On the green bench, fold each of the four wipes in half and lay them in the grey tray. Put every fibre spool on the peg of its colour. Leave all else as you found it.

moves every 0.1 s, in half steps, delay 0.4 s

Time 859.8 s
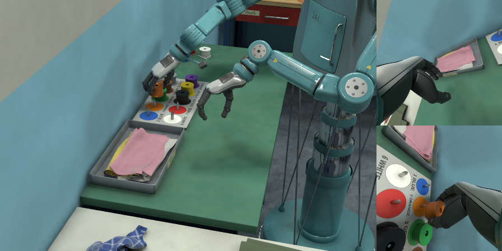C529 R479707684474591531423500436042t515516624i521574626m504572625e545650746 L525690608488599495593513533050t515485624i521421625m504421625e617659583

hold
R500502500
R500506500
R501508498
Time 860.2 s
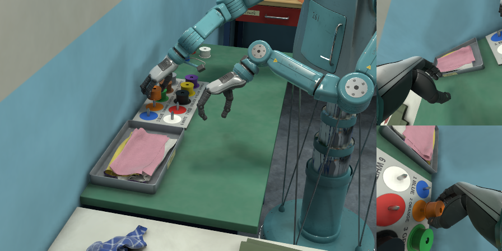C529 R477709681473591531423500436042t515516624i521574626m504572625e545650743 L525690608488599495593513533050t515485624i521421625m504421625e617659583

R501510498
R500512500
R499512502
R499510502
R500510500
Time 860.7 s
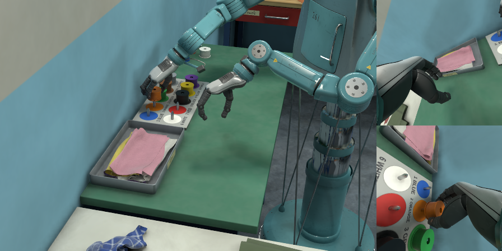C529 R477710681473591531423500436042t515516624i521574626m504572625e545651743 L525690608488599495593513533050t515485624i521421625m504421625e617659583

R501512498
R500512500
R500512500
R500510500
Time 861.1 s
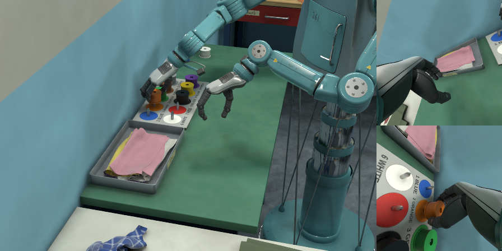C529 R477712681473591531423500436042t515516624i521574626m504572625e546651742 L525690608488599495593513533050t515485624i521421625m504421625e617659583

R500510500
R500512500
R500512500
R500510500
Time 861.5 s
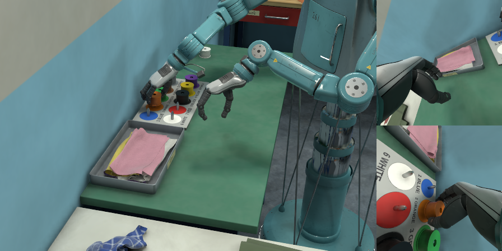C529 R477715681474591531423500436042t515516624i521574626m504572625e546652741 L525690608488599495593513533050t515485624i521421625m504421625e617659583

R500508500
hold
hold
hold
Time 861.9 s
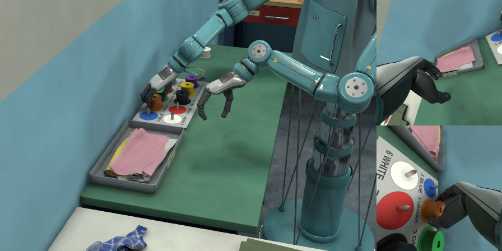C529 R477717681473591531423500436042t515516624i521574626m504572625e547653741 L525690608488599495593513533050t515485624i521421625m504421625e617659583

R500502500t500506499i500496499m500498499
Rt499500500i500499500m500499500
Rt500499500i500501500m500501500
Rt500499500i500502500m500502500
R500500500t501499500i500503500m500503500
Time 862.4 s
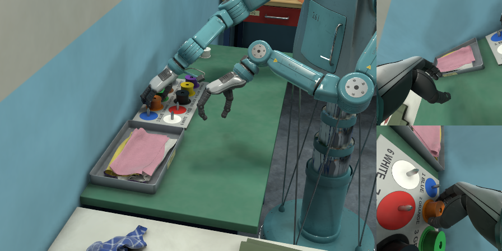C529 R477718681473591531423500436042t515516624i521574626m504572625e547654740 L525690608488599495593513533050t515485624i521421625m504421625e617659583

Rt501498500i500503500m500503500
Rt500494500i500508500m500509500
Rt500496500
Rt500499500i500504500
hold
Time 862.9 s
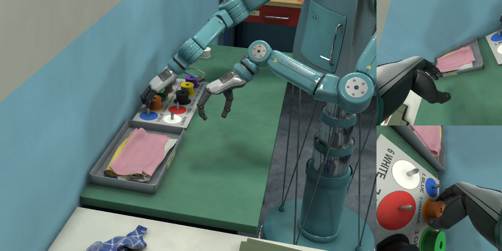C529 R477719681473591531423500436047t515514624i521576626m504575625e547654740 L525690608488599495593513533050t515485624i521421625m504421625e617659583

hold
hold
R500492500
R500482500
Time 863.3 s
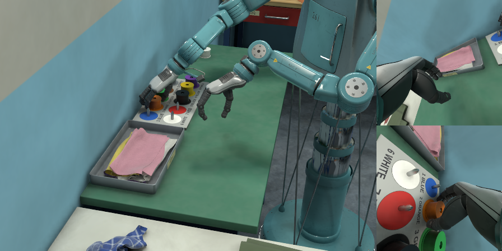C529 R477718681473591531423500436058t515510624i521583626m504584625e547654740 L525690608488599495593513533050t515485624i521421625m504421625e617659583

R500470500e490484513
R501464503t500499500i500501500
R500458504
R504458511m500501500
R511468529
R517482552500498500500
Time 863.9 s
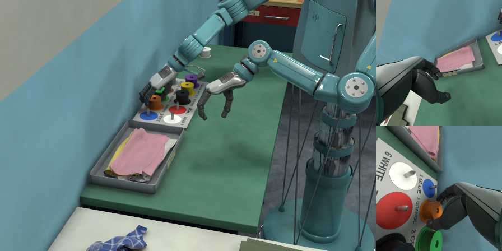C529 R477715681473591531423499436058t515510624i521583626m504584625e546652742 L525690608488599495593513533050t515485624i521421625m504421625e617659583

R523494568
R525498574501498498500t500499500i500501500
R527498575501498498500
R527498575500498500500
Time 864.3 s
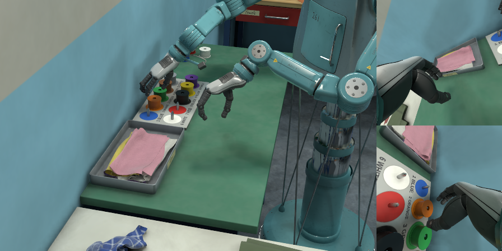C529 R478707684473591531423499436059t515510624i521584626m504584625e545649747 L525690608488599495593513533050t515485624i521421625m504421625e617659583

R526500576500498500500
R526500576500498500500m500501500
R526500576501498498500e528466568
R526500576501498498500t500499500i500501500
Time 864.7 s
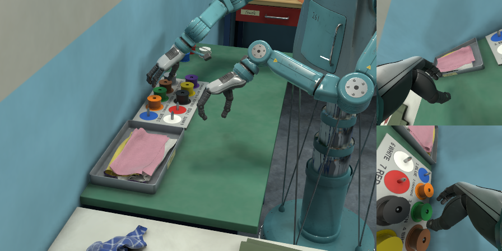C529 R483705699473591531425500434060t515509624i522584626m504584625e548647764 L525690608488599495593513533050t515485624i521421625m504421625e617659583

R526498576
R527498575500498500500m500501500
R524498575500496500500
R523500577500496500500
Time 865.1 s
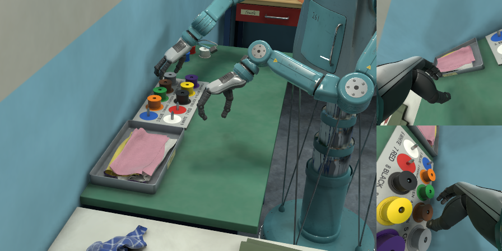C529 R489705715472591530426499433061t515509624i522584626m504585625e554642779 L525690608488599495593513533050t515485624i521421625m504421625e617659583

R519502577501494498500
R514502577501490498500
R511502580500488500500
R511502580500488500500t500499500i500501500
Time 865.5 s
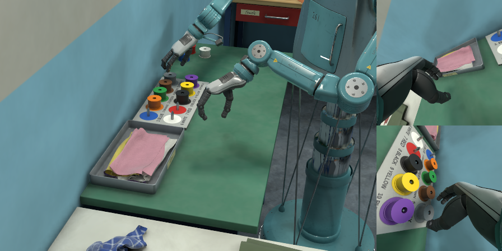C529 R494705731472591530427499432062t515508624i522585626m504586625e562634791 L525690608488599495593513533050t515485624i521421625m504421625e617659583

R511502580500488500500
R511504580500488500500
R511504580501486498500
R508504577501488498500
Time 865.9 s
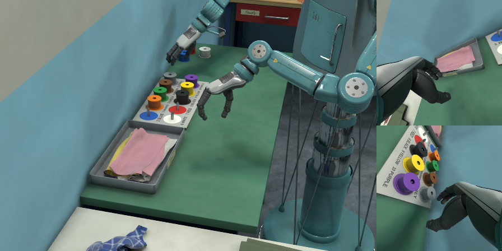C529 R498705748470591528432500427062t515508624i522585626m504586625e569624800 L525690608488599495593513533050t515485624i521421625m504421625e617659583

R507504556500492500500
R505502536500494500500
R506502525499494497500
R503500521 Le500500500
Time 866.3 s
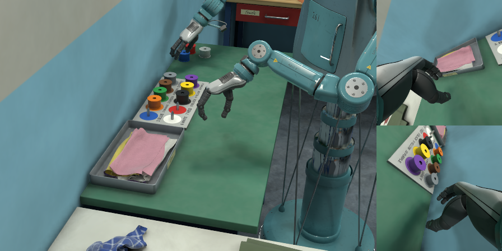C529 R500706765468591525439500421063t515508624i522586626m504586625e574615805 L525690608488599495593513533050t515485624i521421625m504421625e617659583

R498498528502498501500e491482496 Le496506498
R498502528502498501500e484476492 Le497510496
R498496532500494500500e473462487
R508504548499490497500e466466482
